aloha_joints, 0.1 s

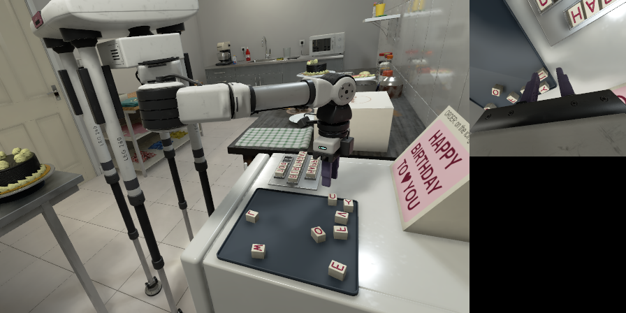R joints 35 96 -94 99 -84 86 -122, 744 127 64, -1 0 -100, -9 100 0, 34. Torso joints 649. Base. Camera 989 -406 409, -68 60 -42, 70 70 -12
[0.615, 1.667, -1.632, 1.725, -1.475, 1.501, -2.124, 0.31, 0.649, 0.000, 0.000, 0.000]

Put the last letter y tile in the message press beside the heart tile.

[0.581, 1.645, -1.641, 1.586, -1.491, 1.506, -2.503, 0.31, 0.649, 0.000, 0.000, 0.000]
